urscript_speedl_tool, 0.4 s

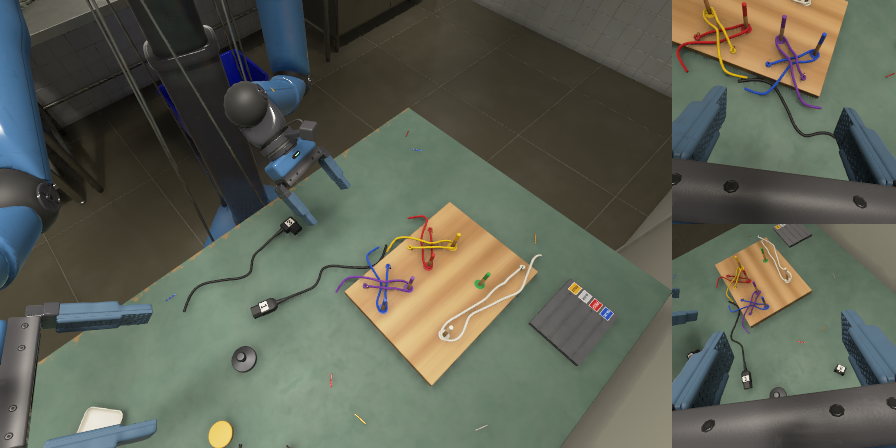R -193 346 51, 78 58 23, 29 0 -96, 94. L -35 573 388, 58 68 -44, -60 0 -80, 94. Base. Camera 762, -2 86 50, 100 3 0

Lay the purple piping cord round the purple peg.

halt
